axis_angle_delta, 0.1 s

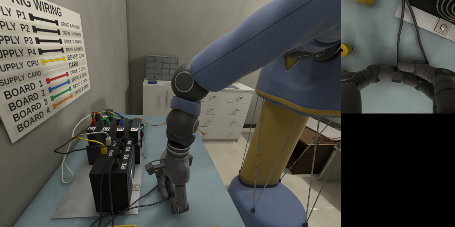R 470 -853 803, 2 -5 -100, -94 -34 -1, 11, tips 0 -20 158, 15 9 159, -15 18 160. Base. Camera 787 -902 1231, -91 9 -41, 7 100 7

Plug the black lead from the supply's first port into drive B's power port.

position: 0.0 0.1 0.5; gripper: 0.0; thumb: 0.0 0.5 -0.3; index: 0.0 -0.3 -0.2; middle: 0.0 -0.5 -0.1
base: 0.0 0.0 0.0
